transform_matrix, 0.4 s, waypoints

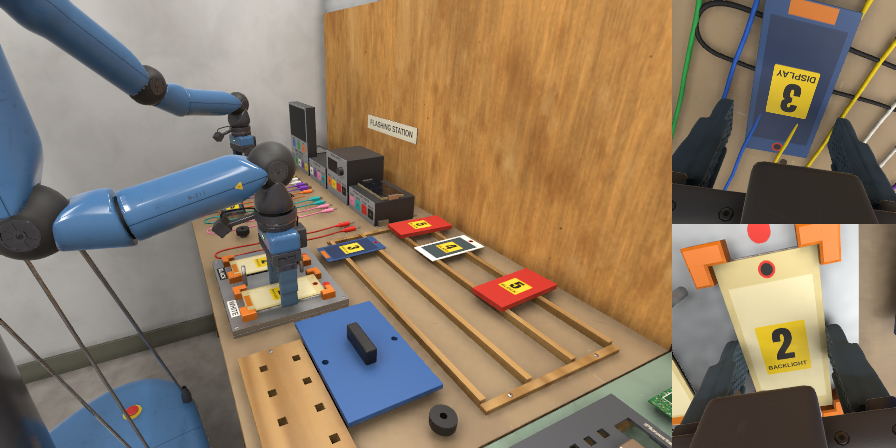R 406 -256 19, 0 0 -100, -13 -99 0, 65. L 591 479 24, 0 0 -100, 11 -99 0, 78. Base. Camera 196 -800 405, 46 78 -42, 85 -52 -2
right matrix: 0.991 -0.132 -0.001 0.406 -0.132 -0.991 -0.002 -0.256 0.000 0.002 -1.000 0.019; gripper: 0.065
left matrix: 0.994 0.110 -0.003 0.591 0.110 -0.994 -0.003 0.479 -0.004 0.003 -1.000 0.024; gripper: 0.078
base: 0.000 0.000 0.000

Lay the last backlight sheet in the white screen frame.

right matrix: 0.991 -0.131 0.000 0.406 -0.131 -0.991 -0.003 -0.256 0.001 0.003 -1.000 0.017; gripper: 0.076
